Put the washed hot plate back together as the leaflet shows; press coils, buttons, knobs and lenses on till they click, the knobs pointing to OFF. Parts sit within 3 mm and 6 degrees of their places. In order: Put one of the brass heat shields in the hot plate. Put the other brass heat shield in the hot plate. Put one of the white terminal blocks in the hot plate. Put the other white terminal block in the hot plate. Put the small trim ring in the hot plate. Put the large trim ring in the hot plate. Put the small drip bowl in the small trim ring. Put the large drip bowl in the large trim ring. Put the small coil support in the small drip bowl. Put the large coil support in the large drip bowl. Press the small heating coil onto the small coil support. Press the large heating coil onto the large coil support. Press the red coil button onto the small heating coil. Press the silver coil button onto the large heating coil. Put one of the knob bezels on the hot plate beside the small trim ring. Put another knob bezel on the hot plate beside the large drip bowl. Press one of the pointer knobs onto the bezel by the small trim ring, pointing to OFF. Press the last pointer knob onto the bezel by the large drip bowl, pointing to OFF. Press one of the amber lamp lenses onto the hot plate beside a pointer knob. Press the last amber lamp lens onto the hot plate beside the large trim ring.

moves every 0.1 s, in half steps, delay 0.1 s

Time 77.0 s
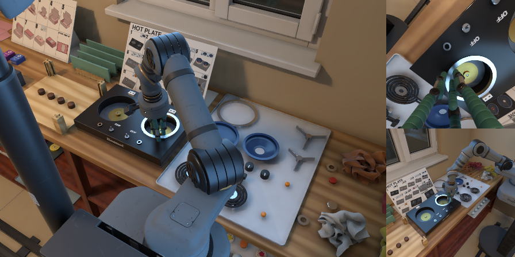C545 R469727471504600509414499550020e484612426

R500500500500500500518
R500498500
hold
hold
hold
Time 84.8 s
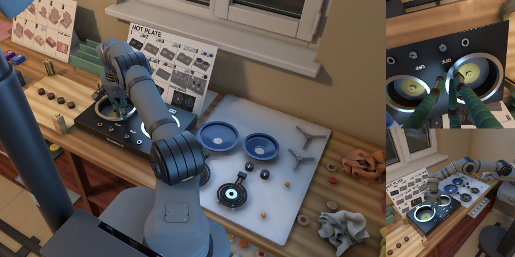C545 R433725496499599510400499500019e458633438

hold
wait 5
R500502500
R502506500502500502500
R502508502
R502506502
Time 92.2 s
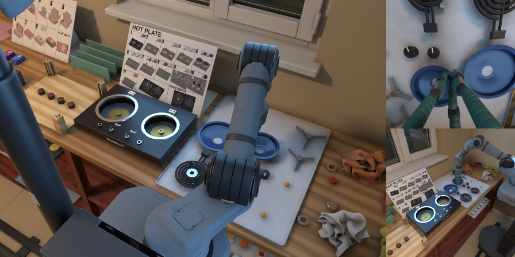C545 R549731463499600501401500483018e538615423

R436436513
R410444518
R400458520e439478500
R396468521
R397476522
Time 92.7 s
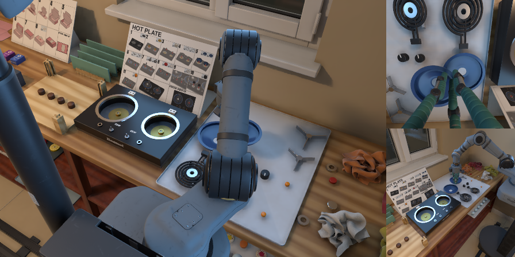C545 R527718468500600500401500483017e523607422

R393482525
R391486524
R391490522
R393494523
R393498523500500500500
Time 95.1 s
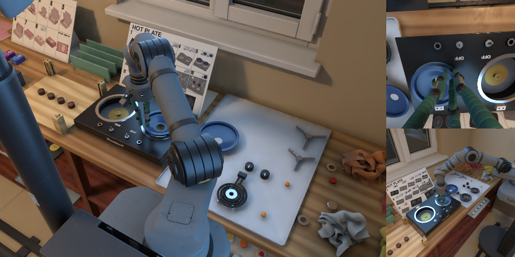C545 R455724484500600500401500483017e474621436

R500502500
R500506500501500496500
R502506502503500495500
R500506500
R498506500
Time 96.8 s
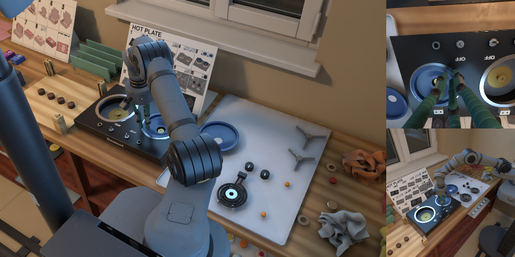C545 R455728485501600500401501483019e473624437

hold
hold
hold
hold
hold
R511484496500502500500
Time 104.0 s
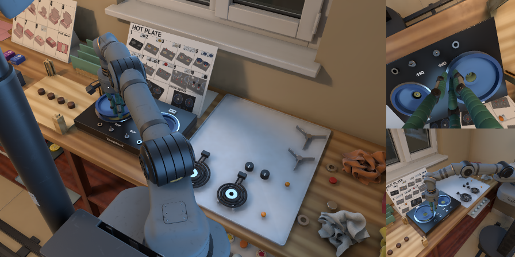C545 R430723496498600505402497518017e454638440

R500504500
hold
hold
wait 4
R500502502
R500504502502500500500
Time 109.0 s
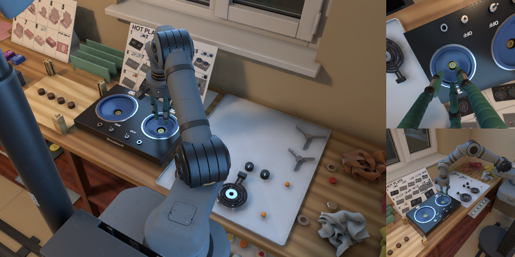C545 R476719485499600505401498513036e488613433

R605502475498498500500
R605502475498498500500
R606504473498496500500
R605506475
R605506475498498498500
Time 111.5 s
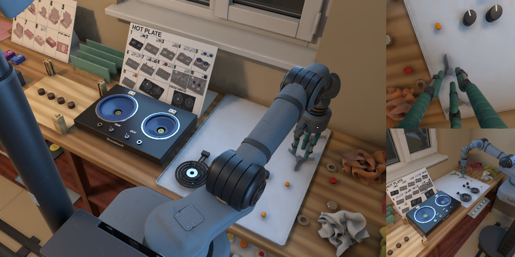C545 R599732453500600500400500502036e566630414

hold
hold
hold
hold
R500510500
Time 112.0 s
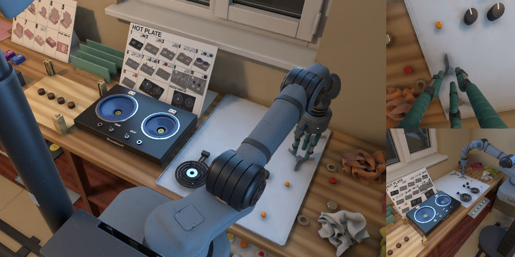C545 R599732453500600500400500502036e566629414

R500520502500498500500
R500526502500496500500
R500526502
R500524502502498500500
R500520502502498500475
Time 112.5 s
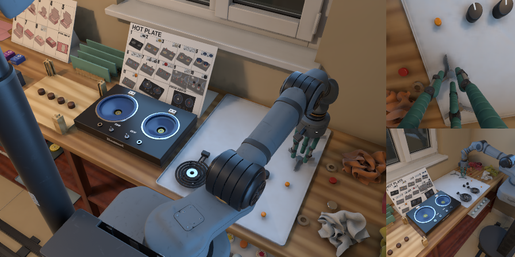C545 R599738454500600500400500500036e566634415

R500514500
R500506500500500500500
R500502500
hold
hold
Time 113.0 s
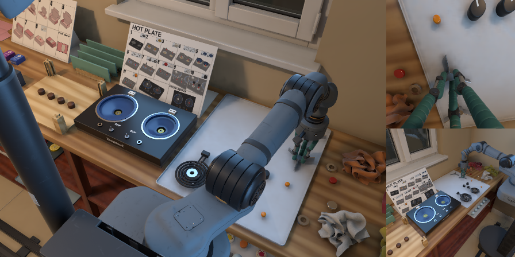C545 R599740454500600501400500500021e567635415

hold
hold
hold
R488484500
R472468498
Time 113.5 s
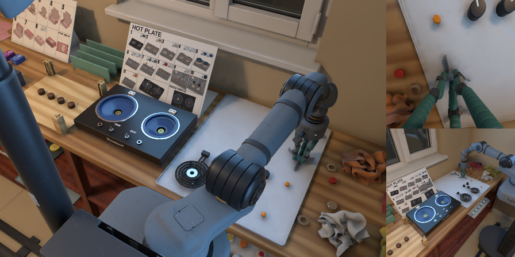C545 R598739454500600501400500500020e566634415

R445460499
R420460500
R405464503
R399470506e446450505
R396476509e443462507
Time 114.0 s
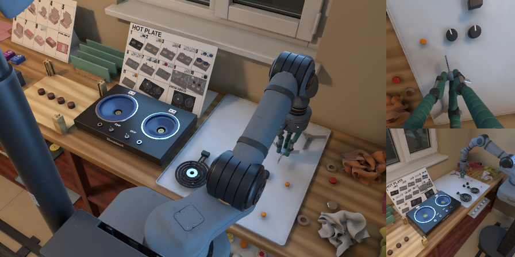C545 R580730454501600501400501500020e557619415

R398478511498500502500
R399482516
R396484521
R395484523
R397486524
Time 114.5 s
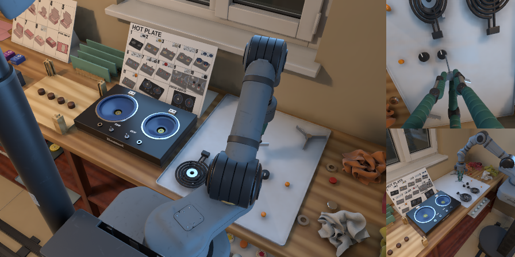C545 R549724460501600501400501500020e537608419

R399488524
R398490528
R398490530
R398492530
R400492530
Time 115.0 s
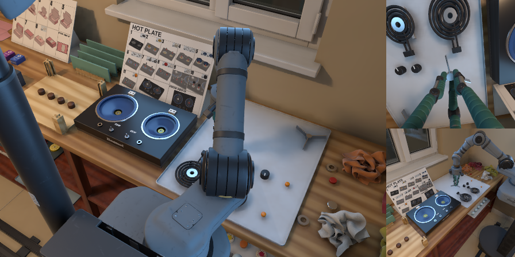C545 R521721467500600500400500500020e518607424

R399494532
R401496535
R402496537
R402498537
R400500537
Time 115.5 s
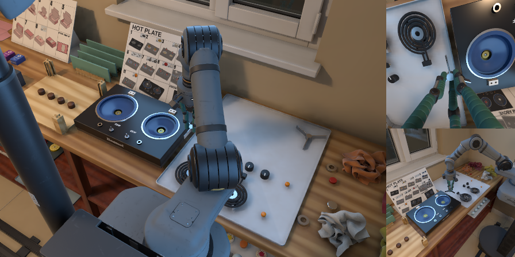C545 R494720477500600500400500500020e500610431

R402504539
R409506536
R428510530
R446510522
R469510514
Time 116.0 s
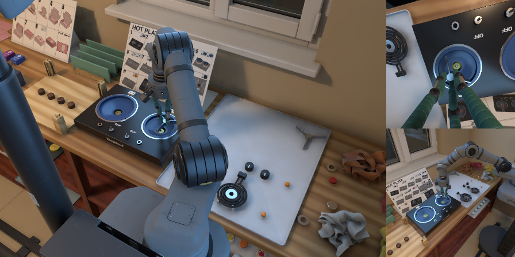C545 R473722486501600500400501500020e485618437

R480508510
R491508504500500502500
R495506503
hold
R500502500
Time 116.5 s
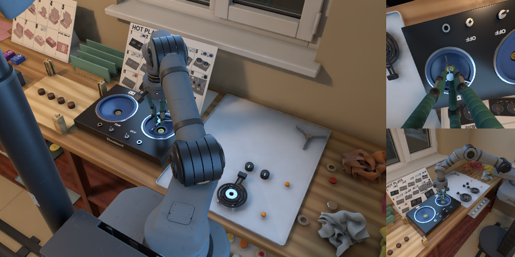C545 R470724487500600500400500500020e483620438

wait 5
R500500498
R500502498
R500506498
R500508498
R500508498
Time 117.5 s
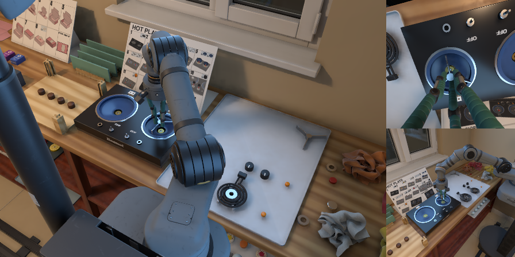C545 R470725487500600500400500500020e483621438

R500508500
R500508500
R500508500
R500508500
R500508500
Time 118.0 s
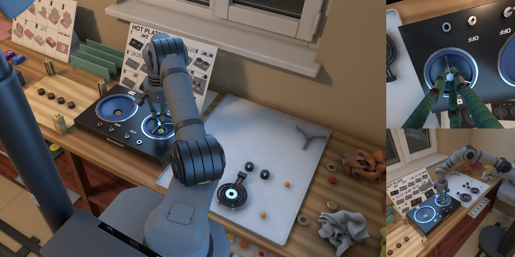C545 R470728486500600500400500500020e483622438

R500506500
hold
R500500500
hold
hold
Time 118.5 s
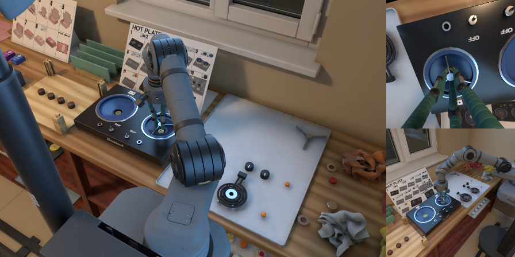C545 R470728487500600500400500500020e483622438

hold
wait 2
R500500500500500500514
R500500500500500500511
hold
hold
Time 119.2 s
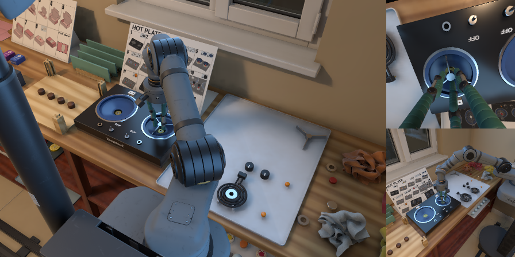C545 R470728487500600500400500500031e483622438

hold
hold
R502480500500500498500
R511460498500500498509
R542456496505500497500
R577464495507502497500
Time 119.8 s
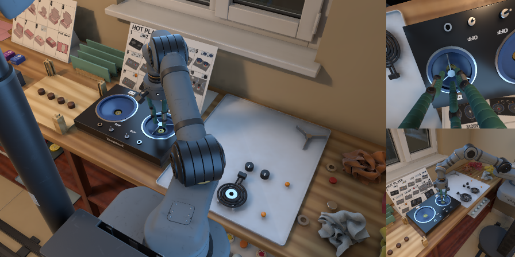C545 R474722486501600502400501500036e485617436

R599474496507502497500
R607484498507500495500
R605492495507500495500
R603496495507500495500
R607498496508500493500
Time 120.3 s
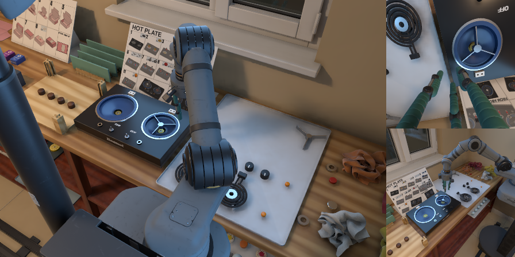C545 R501717485505599509400505500040e503609431

R607500496508500493500
R605502495505500495500
R608502494507502495500
R607504496507502495500
R607506496508500493500
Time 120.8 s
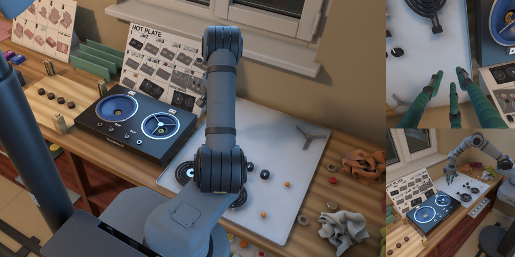C545 R531718483509598516400509501040e519608426

R605506495508500493500
R603506495507500495500
R605508495509502496500
R605510495509500496500
R605510495509500494500
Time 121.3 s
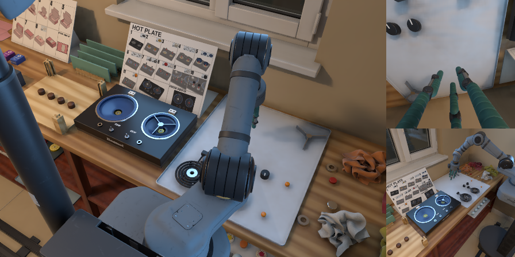C545 R556720482513597522401513502040e532610423

R605510495509500494500
R605510495507500495500
R605512495507502495500
R605514497509502496500
R605514497509500494500
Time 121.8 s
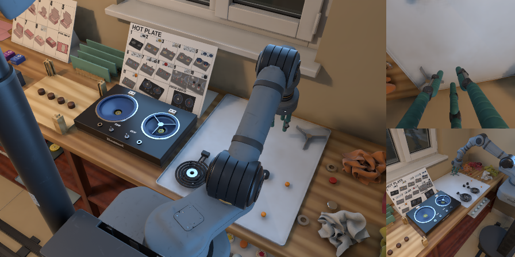C545 R588724480518594529402517504040e552618418

R601516494509500494500
R597518496509500496500
R576518497507500495500
R558516498505500495500
R535512501505500497500
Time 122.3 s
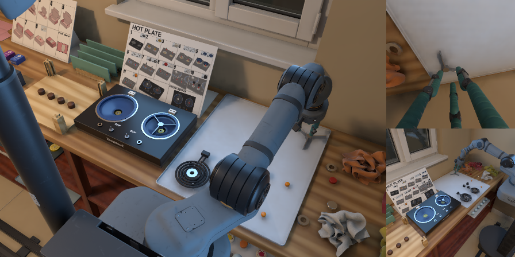C545 R611728479521591535402521505040e565629413

R520510500
R510508500
R504506501
hold
R500500502
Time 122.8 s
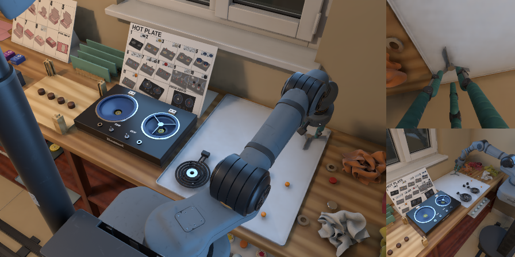C545 R614730479522591536402522505040e566632413

R500500500
hold
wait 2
R501510506
R502520511502498500500
R503526513
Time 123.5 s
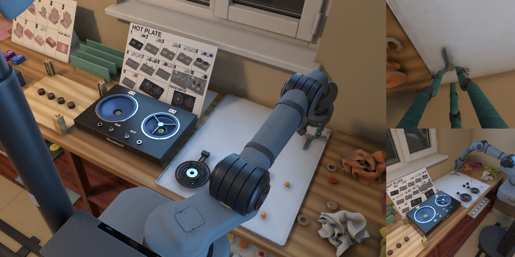C545 R614732480521591536402521504040e567635414

R506524511
R505528513
R505528513
R505520507
hold
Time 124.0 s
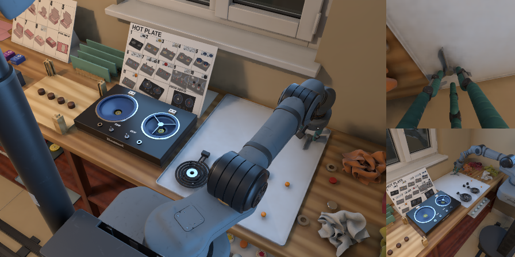C545 R615739483521591537402521504040e567643415

hold
R500500500500498500476
hold
hold
hold
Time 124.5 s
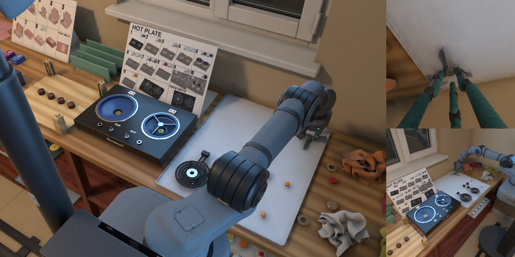C545 R616739483521591537402521504033e567645415

hold
hold
hold
hold
R500500500
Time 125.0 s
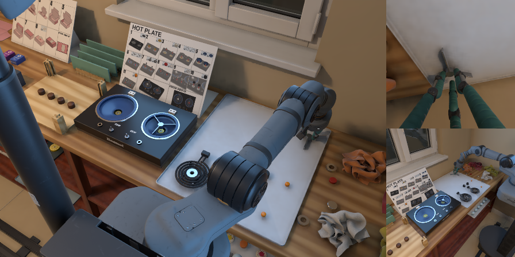C545 R616739483521591537402521504026e567645415

hold
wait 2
R494480499
R486458497
R460444488
R431446478
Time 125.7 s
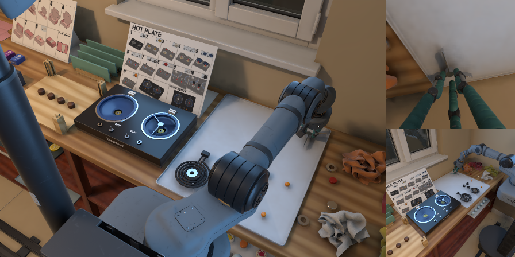C545 R614735483521590537402522504026e566639415

R412452473
R404458470498502502500
R402466469
R404472472
R423480478
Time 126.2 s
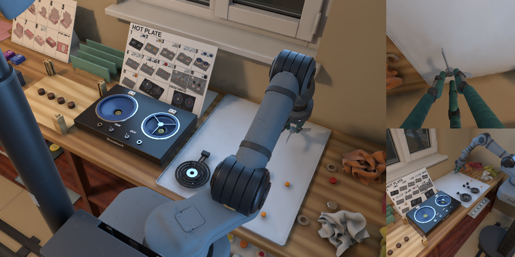C545 R589722475522590538402522504026e552610412

R444488482
R456492487
R458492487
R453490488
R449488487
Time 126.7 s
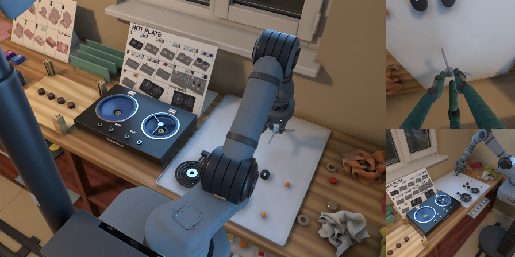C545 R575718471521590538402521504026e541602415

R446488485
R444488482
R435486478
R415484474
R402482471e397478487
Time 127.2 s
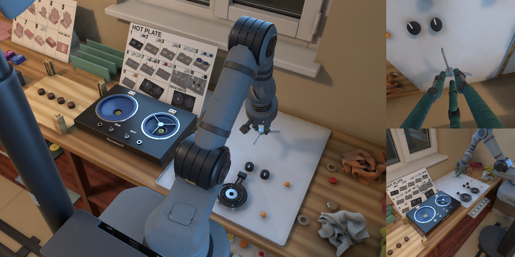C545 R558715466521590538402521504026e524595415

R398482471e394480480
R396482468
R398484469
R416488472
R437492481
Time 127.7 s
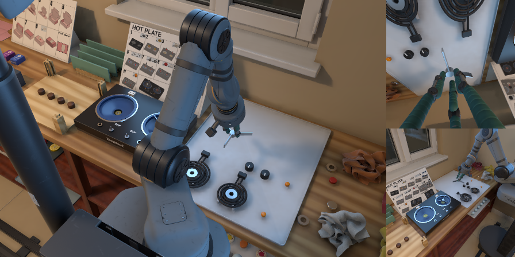C545 R533710459521590538402521504026e503591410

R463496490
R486498497
R498500500
hold
hold
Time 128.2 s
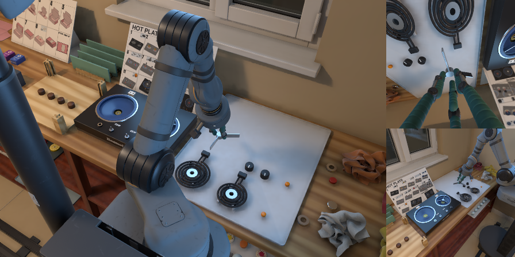C545 R524709456521591537402521504026e494589406

B500502500
B500509500
B500518500
B500527500
B500535500
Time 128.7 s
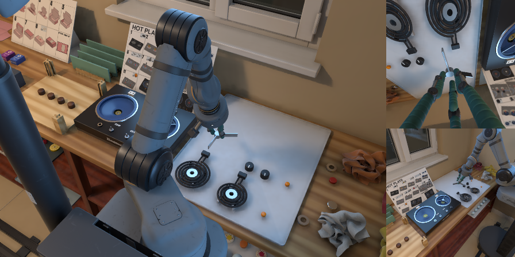C545 R519709459521591537402521504026e488589410

B500543500
B500549500
B500555500
B500560501
B500565501
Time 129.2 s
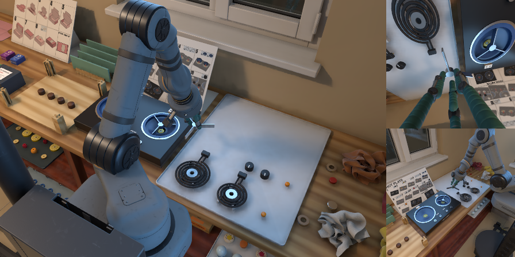C545 R497709472521591537402521504026e464589424

B501567500
B501569500
B500570500
B500568500
B500567500
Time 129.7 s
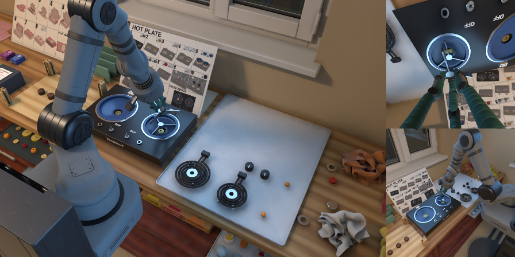C545 R464709491521591537402521504026e432589443

B500565501
B501561501
B501556500
B500550500
B500543500
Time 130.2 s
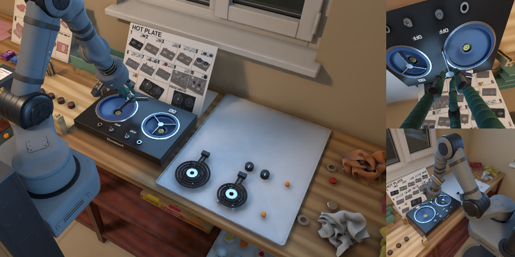C545 R435709508521591537402521504026e404589459

B500536500
B500529500
B500520500
B500511500
hold
